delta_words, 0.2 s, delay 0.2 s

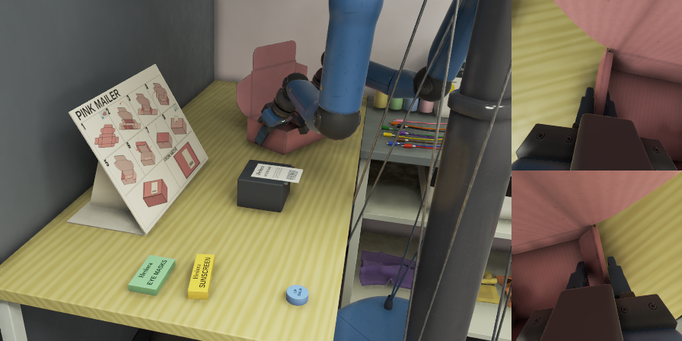R 188 574 1625, -27 93 25, 72 2 70, 37. L 40 592 1468, -39 85 35, 67 0 74, 14. Base. Camera 617, 1 43 90, 100 -3 0

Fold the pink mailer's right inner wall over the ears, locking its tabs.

R left 1 down 10 away 16 tipaway 8 tipleft 6 close 19 L down 2 near 1 tipleft 1 close 6 B500500500
